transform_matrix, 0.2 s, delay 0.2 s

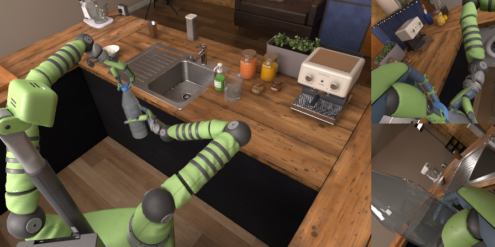R 622 -82 185, 23 97 -7, 97 -23 1, 71, tips 6 6 148, 22 91 144, 5 92 145. L 628 -94 372, 0 -1 -100, -2 100 -1, 31, tips 25 -22 147, 23 -71 145, 3 -66 143. Camera -459 -363 1110, 73 0 -69, -8 -99 -8
right matrix: 0.002 0.974 0.227 0.622 0.073 -0.226 0.971 -0.082 0.997 0.015 -0.072 0.185; gripper: 0.071; thumb: 0.006 0.006 0.148; index: 0.022 0.091 0.144; middle: 0.005 0.092 0.145
left matrix: -1.000 -0.018 0.004 0.628 -0.018 1.000 -0.006 -0.094 -0.004 -0.006 -1.000 0.372; gripper: 0.031; thumb: 0.025 -0.022 0.147; index: 0.023 -0.071 0.145; middle: 0.003 -0.066 0.143

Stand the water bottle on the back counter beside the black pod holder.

right matrix: -0.001 0.977 0.212 0.622 0.086 -0.211 0.974 -0.082 0.996 0.019 -0.084 0.189; gripper: 0.056; thumb: 0.016 0.038 0.148; index: 0.021 0.058 0.138; middle: 0.006 0.073 0.141
left matrix: -1.000 -0.002 -0.004 0.629 -0.002 1.000 0.004 -0.094 0.004 0.004 -1.000 0.367; gripper: 0.042; thumb: 0.022 -0.013 0.147; index: 0.023 -0.077 0.144; middle: 0.003 -0.074 0.143
